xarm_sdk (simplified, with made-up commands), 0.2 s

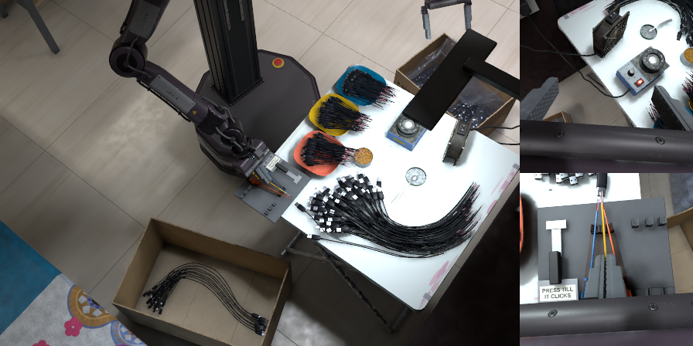R 428 -291 48, 54 11 -84, 20 -98 0, 1. L 522 357 282, 60 -34 -72, -49 -87 0, 110. Base. Camera 1133 -769 1794, -38 24 -89, 65 75 -7
right.set_servo_cartesian([428.0, -291.1, 47.6, 180.0, -33.3, 11.4])
right.set_gripper_position(6)
left.set_servo_cartesian([521.7, 357.1, 281.6, 179.9, -43.8, -29.4])
left.set_gripper_position(850)
base.move(0.0, 0.0, 0.0)

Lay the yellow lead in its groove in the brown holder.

right.set_servo_cartesian([427.5, -286.3, 47.2, 180.1, -33.3, 11.4])
right.set_gripper_position(0)
left.set_servo_cartesian([521.8, 357.0, 281.7, 179.9, -43.8, -29.4])
base.move(-0.1, -0.1, 0.0)
